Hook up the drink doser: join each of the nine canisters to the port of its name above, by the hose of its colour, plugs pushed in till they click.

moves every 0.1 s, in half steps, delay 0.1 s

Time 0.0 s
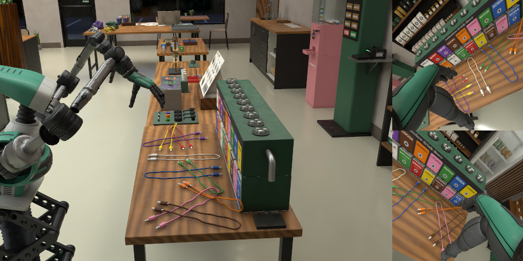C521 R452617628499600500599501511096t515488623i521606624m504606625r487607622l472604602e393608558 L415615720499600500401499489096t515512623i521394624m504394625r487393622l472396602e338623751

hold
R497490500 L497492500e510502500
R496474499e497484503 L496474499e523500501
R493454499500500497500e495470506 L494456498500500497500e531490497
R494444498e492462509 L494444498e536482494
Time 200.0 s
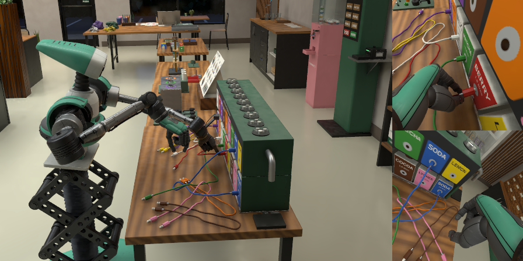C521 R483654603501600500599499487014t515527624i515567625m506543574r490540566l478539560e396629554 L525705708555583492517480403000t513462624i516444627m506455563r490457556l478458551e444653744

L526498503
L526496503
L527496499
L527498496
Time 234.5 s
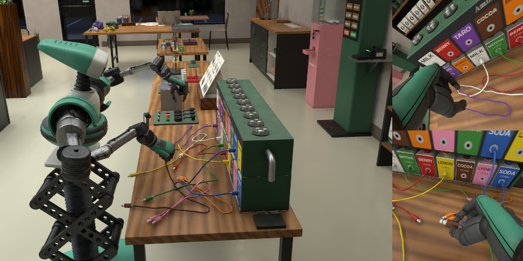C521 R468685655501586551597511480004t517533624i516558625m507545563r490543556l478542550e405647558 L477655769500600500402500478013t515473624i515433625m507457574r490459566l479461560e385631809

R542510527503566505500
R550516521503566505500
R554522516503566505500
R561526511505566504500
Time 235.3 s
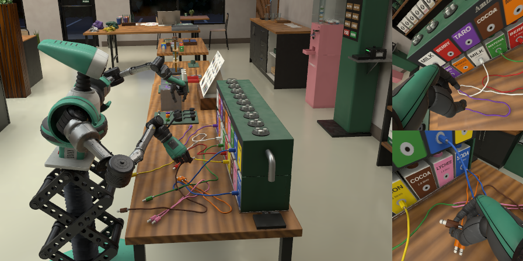C521 R493694660540584538544518412004t516533624i516558625m507545563r490543556l478542550e432667588 L477655769500600500402500478013t515473624i515433625m507457574r490459566l479461560e385631809

R591538497504564501500e538516589
R596540497504554501500e535508583
R599538496503540500500t504529488e531498575
R589536499503524500500e525494560
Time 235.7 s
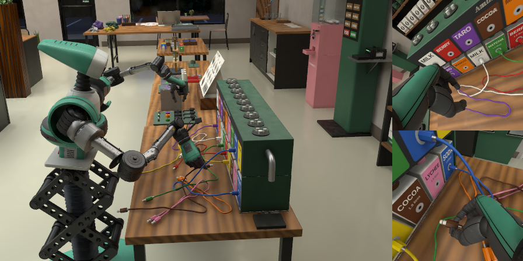C521 R513702659551583523509521403004t516533624i516558625m507545563r490543556l478542550e439669605 L477655769500600500402500478013t515473624i515433625m507457574r490459566l479461560e385631809

R575528500e519490547
R544518500
R518506500
Rt503527489i505473487
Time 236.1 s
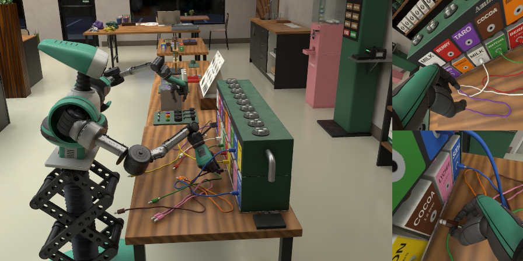C521 R523706659552583521504522402004t517533624i516558625m507545563r490543556l478542550e442668611 L477655769500600500402500478013t515473624i515433625m507457574r490459566l479461560e385631809

Rt503519494i504480492m500500499
Rt502513496i502486495
hold
Ri498485494
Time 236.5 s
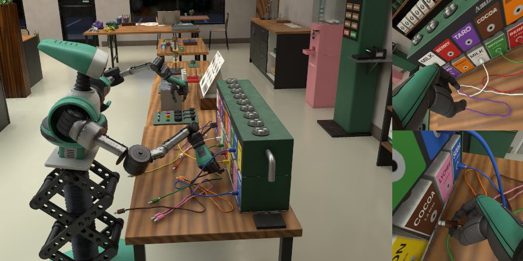C521 R523706659552583521505522402005t517532624i517558626m507545562r490543556l478542550e442668611 L477655769500600499402500478013t515473624i515433625m507457574r490459566l479461560e385631809

R505502494t502514496m500500501
R512504489
R516504487
R518502491
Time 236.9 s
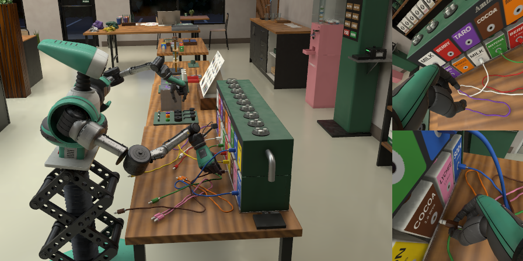C521 R525706657552583521505522402005t517532624i516558625m507545563r490543556l478542550e442668611 L477655769500600500402500478013t515473624i515433625m507457574r490459566l479461560e385631809

R517500496
R514500499
R510498500
R509498502
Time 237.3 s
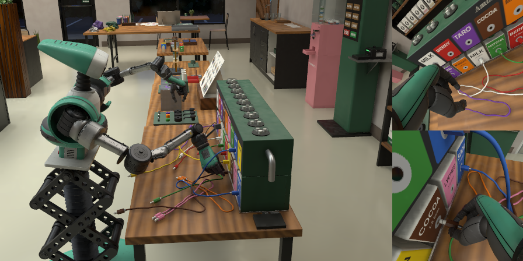C521 R528707657552583521505522403005t518532624i516558625m507545563r490543556l478542550e442667612 L477655769500600500402500478013t515473624i515433625m507457574r490459566l479461560e385631809

R506498502
Rt503517494i503483493
Rt504520493i504480492
Rt504523492i505477490
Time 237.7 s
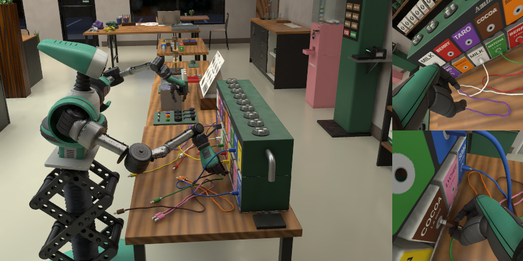C521 R528706657552583521505522402004t518532624i518558626m507545563r490543556l478542550e443667613 L477655769500600500402500478013t515473624i515433625m507457574r490459566l479461560e385631809

Rt504526490i505474488
R503498500t504530487i505470484
R496500499i506471485
R490500497
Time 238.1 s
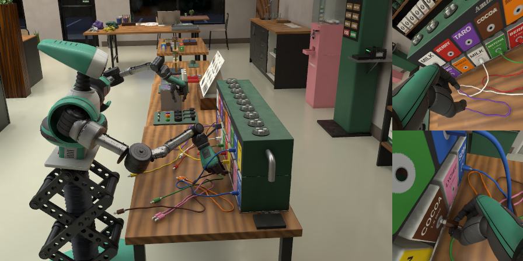C521 R528706657552583521505522403004t519533624i516558625m507545563r490543556l478542550e442667613 L477655769500600499402500478013t515473624i515433625m507457574r490459566l479461560e385631809

R486500498t503528488i506472486
R484500500t501519493i504479491m500500499
R490500500t499512497i502486495
hold
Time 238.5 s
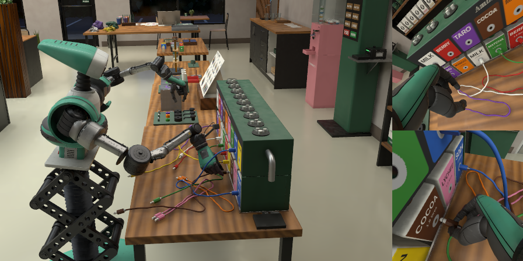C521 R525706657552583521505522403004t519532624i516558625m507545562r490543556l478542550e442668611 L477655769500600499402500478013t515473624i515433625m507457574r490459566l479461560e385631809

Rt499513496
hold
hold
R503496505
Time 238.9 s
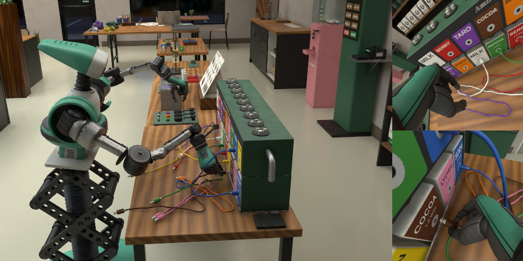C521 R525706657552583521505522403005t519532625i516558625m507545562r490543556l478542550e442668611 L477655769500600499402500478013t515473624i515433625m507457574r490459566l479461560e385631809

R507492511
R509492510
R511494506
R512498502
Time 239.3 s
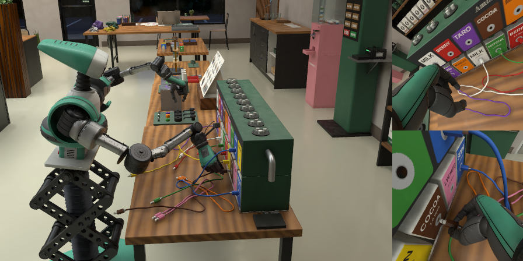C521 R527705658552583521505522403005t518532625i516558625m507545562r490543556l478542550e443667613 L477655769500600499402500478013t515473624i515433625m507457574r490459566l479461560e385631809

R511498499
hold
hold
hold
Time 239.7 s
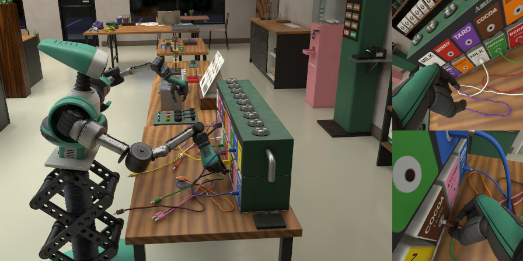C521 R529705658552583521505522403005t518532625i516558625m507545562r490543556l478542550e443667614 L477655769500600500402500478013t515473624i515433625m507457574r490459566l479461560e385631809

R506500499498498499500t501515495i503484494m500500501
R511500499
R513498500500502500500t501517495i503482493
R513498503502508501500t503520493i504478491
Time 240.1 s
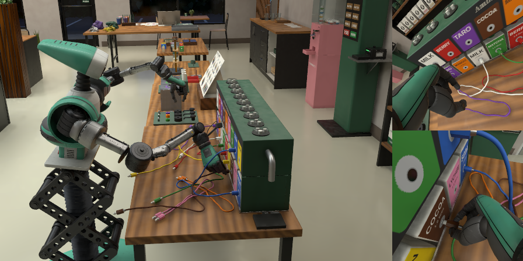C521 R530705658552583521505521402005t516532624i516558625m507545563r490543556l478542550e443666615 L477655769500600500402500478013t515473624i515433625m507457574r490459566l479461560e385631809

R515498504500510503500t504524491i505475488
R516496506500510503500t506527489i506472486
R515496504500508500500t507530487i507469484
R510498503t506533485i507467482
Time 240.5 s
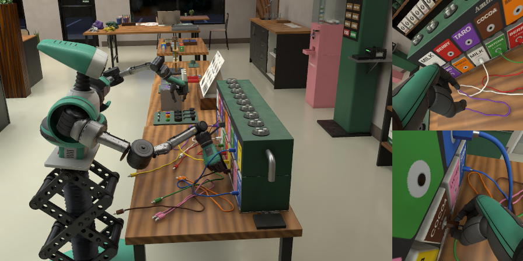C521 R531705658551584517498521402004t516533624i516558625m507545563r490543556l478542550e445665619 L477655769500600500402500478013t515473624i515433625m507457574r490459566l479461560e385631809

hold
Rt507532485
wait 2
R503498500500500500500t503517495i503482493
R500498500t500499500i500499500
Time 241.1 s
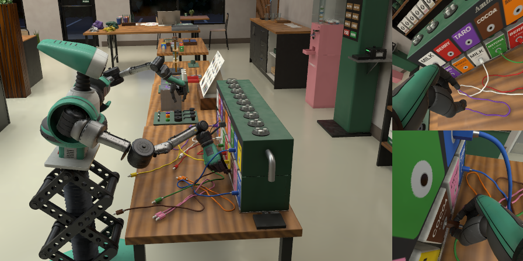C521 R531705658552584517498521402004t516533624i516558625m507545563r490543556l478542550e445665620 L477655769500600500402500478013t515473624i515433625m507457574r490459566l479461560e385631809

R500500500498502499500i500501500
R499500502500502497500t500499500i500501500
R496502502501504496500t500499500i500501500
R492502501501504496500t500497500i500502500
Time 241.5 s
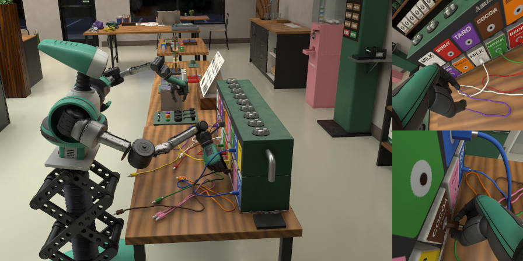C521 R531705659554583516496521402008t515531624i515562626m507545563r490543556l478542550e445665619 L477655769500600499402500478013t515473624i515433625m507457574r490459566l479461560e385631809

R479502501t500497500i499503499e497504485
R470502499
R477502496
Ri500501500m500500502r500499502l500499501
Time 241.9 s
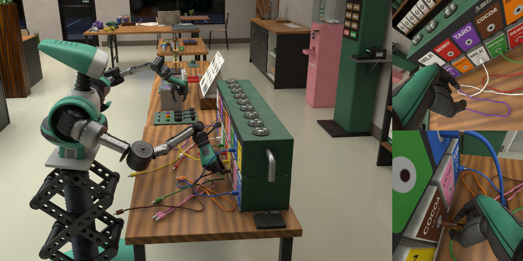C521 R527705658554582515496521402011t515528624i515564625m507545563r490543556l478542550e443667616 L477655769500600499402500478013t515473624i515433625m507457574r490459566l479461560e385631809

R498500499m500501504r500497503l501498505
Rt500503500i500498500m499499511r500497510l501497509
Rt500505500i500496500
Ri500495500
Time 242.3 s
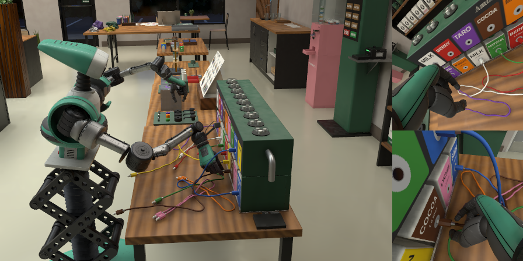C521 R526706658554583515496521402008t515531624i515563625m506544572r490539564l479539558e443667616 L477655769500600499402500478013t515473624i515433625m507457574r490459566l479461560e385631809

Rt500504500i501495500r500501502
Rt500504500i501495500m500500501
Rt500504500i501495500
Rt500504500i500495500
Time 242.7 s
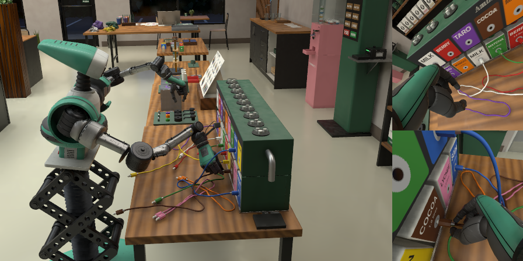C521 R526706658554583515496521402000t515536624i516557626m506544574r490540566l479539560e443667616 L477655769500600499402500478013t515473624i515433625m507457574r490459566l479461560e385631809

Rt500504500i500495500
Rt500501500i500498500
Rt501511497i502488496m500500498r500500499l500500499
Rt502521492i504478491m500500497r500500497l501500497
Rt503527488i505472486
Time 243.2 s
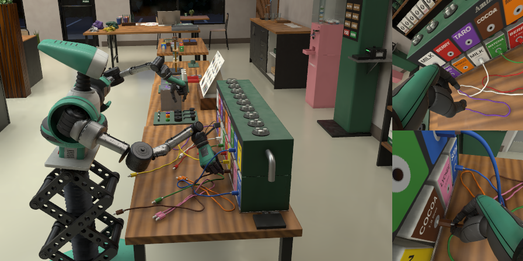C521 R526706658554583515496521402000t515538624i516555626m506544572r490540564l479539558e443667616 L477655769500600499402500478013t515473624i515433625m507457574r490459566l479461560e385631809

Ri505473487m500500497r500500497
Rm500500497r500500497l501500497
Rt502522491i504477489m500500497
R502500501t501515495i502484494m500500497r500500497
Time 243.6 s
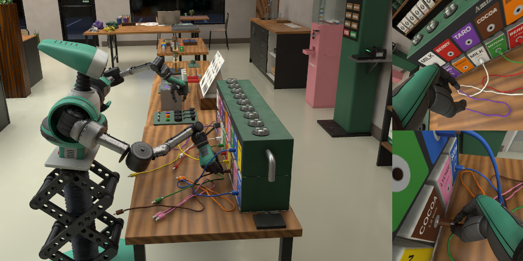C521 R526706658554583515496521402000t515539624i516555626m506544569r490540561l480539555e443667616 L477655769500600499402500478013t515473624i515433625m507457574r490459566l479461560e385631809

Rt501512496i502487495m500500497r500500497l500500498
R503500500m500500497l500500498
R504498501t502515495i503484494m500500497r500501497l500501498
R507496501t502517493i503481492m500500497
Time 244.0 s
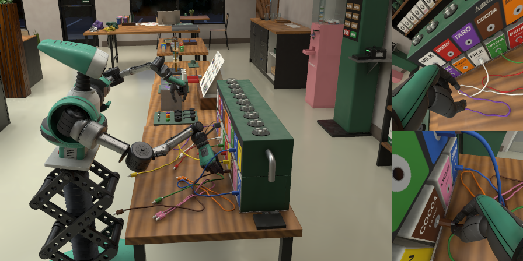C521 R527705658554583515496521402000t515538624i516555626m506544565r490540558l479540552e443667616 L477655769500600500402500478013t515473624i515433625m507457574r490459566l479461560e385631809

R510494503t503520492i504478491l500501499
R515494507t503522491i505476489m500501498r499501499l500501499
R519494511t504524490i505474488
R523494514t505524490i506472487r500501499l500501499
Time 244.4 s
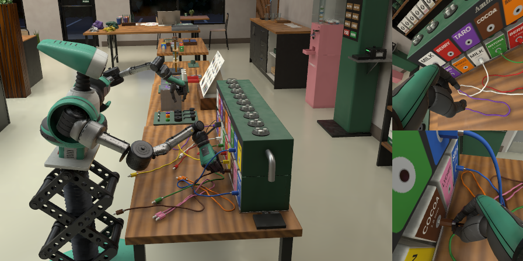C521 R527705659554583515495521402000t513541623i516557626m506545563r490541557l479541551e444666618 L477654769501600500402500478013t515473624i515433625m507457574r490459566l479461560e385631809

R525494513t505523490r500502499
R527498512
R528500510
R529500506
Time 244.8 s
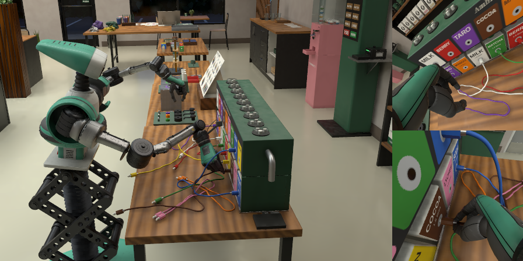C521 R528705660553584514494520402000t512543623i515558627m506545563r490543556l478541551e444665621 L476654768501600500402501478013t515473624i515433625m507457574r490459566l479461560e385631809

R527498502
R527496502
R526492503
R525490508
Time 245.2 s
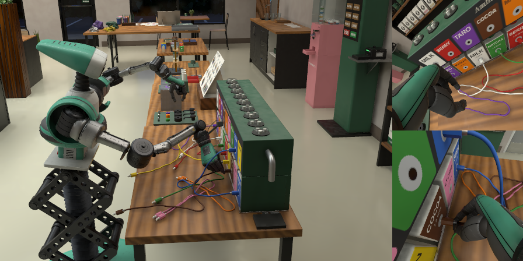C521 R528705660553584514494520402000t512543623i515559627m506545563r490543556l478541551e445665620 L476654769501600500402501478013t515473624i515433625m507457574r490459566l479461560e385631809

R525492510
R526494509
hold
R526496506
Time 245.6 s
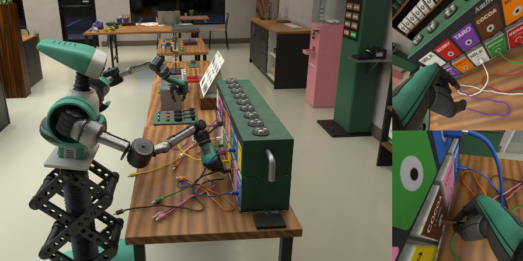C521 R528705660553584514494520402000t511544622i515559627m506545563r490543556l478541551e445665621 L476654769501600500402501478013t515473624i515433625m507457574r490459566l479461560e385631809

hold
hold
R508500499
R495504493
R495504493
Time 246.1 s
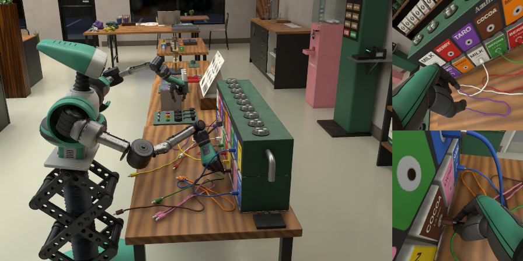C521 R528705659554583515495521402000t512543623i516558627m506545563r490543556l478541551e444666619 L477655769500600500402500478013t515473624i515433625m507457574r490459566l479461560e384631809

R501500498
R511496506
R518492513
R523492514
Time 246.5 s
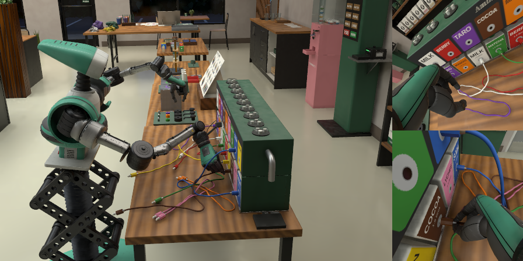C521 R528705659553583514494520402000t512543623i516558627m506545563r490543556l478541551e444666619 L477654769501600500402501478013t515473624i515433625m507457574r490459566l479461560e385631809

R525494513
R527496512
R528498510
R528498507
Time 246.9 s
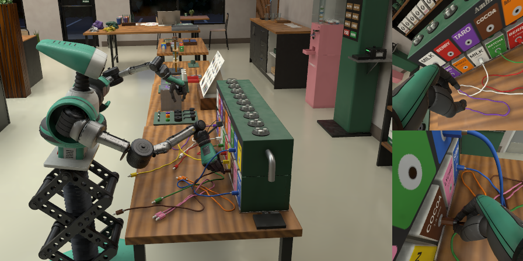C521 R528705660553584514494520402000t512544622i515559627m506545563r490543556l478541551e444665621 L476654768501600500402501478013t515473624i515433625m507457574r490459566l479461560e385631809

R527498505
R527494502
R522488502
R522486505
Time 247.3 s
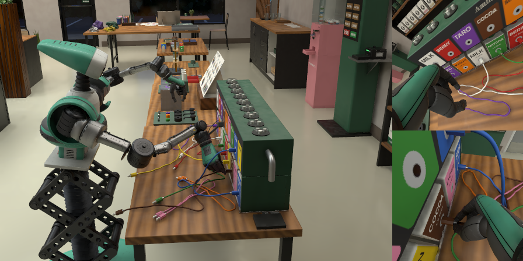C521 R529705660553584514494520402000t512544623i515559627m506545563r490543556l478541551e445665621 L477654769501600500402501478013t515473624i515433625m507457574r490459566l479461560e385631809

R522486508
R522488508
R522490508
R522490505
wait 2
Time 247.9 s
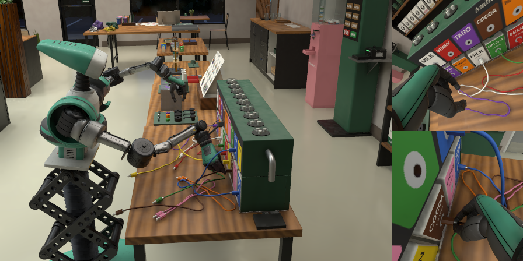C521 R529705660553584514494520402000t512544623i515559627m506545563r490543556l478541551e445665622 L476654769501600500402501478013t515473624i515433625m507457574r490459566l479461560e385631809

R509494502500498497500t506517492i506471487r500500501l500500501
R497498500500500500500t505504498i503485494m500500503r500498503e500496490
R494498501t503489501i500502498m500497507r500499505l501498505
R494492501t502485502i499509499m500499506r500498505l501498508
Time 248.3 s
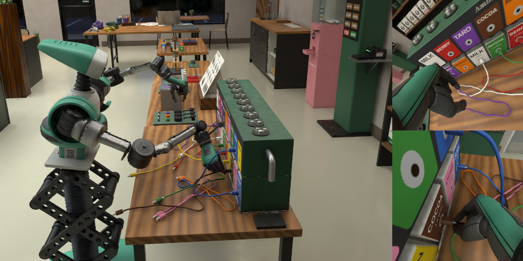C521 R529706660552584514493520402000t513541623i516558626m506544566r490542559l478541552e445665620 L477655769500600500402500478013t515473624i515433625m507457574r490459566l479461560e385631809

R496484499t502483502i499510499m500499508r500499504
R494474495t501489501i499509499r500500502
R491468492t501496500i500503500r500500502
R485464490499498502500t500501500r500500502
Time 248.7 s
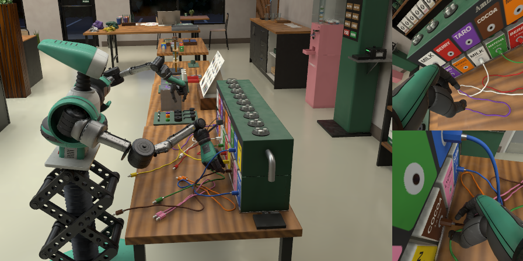C521 R527701659553584514494520402016t515526624i515568625m506543574r490541563l479539559e445664618 L477655769500600499402500478013t515473624i515433625m507457574r490459566l479461560e385631809

R472454484497490503500i500498501r500500502
R458442476496480507500i500498500r500500502
R448422459495466512500
R444408443493456515500r500499501e485466402
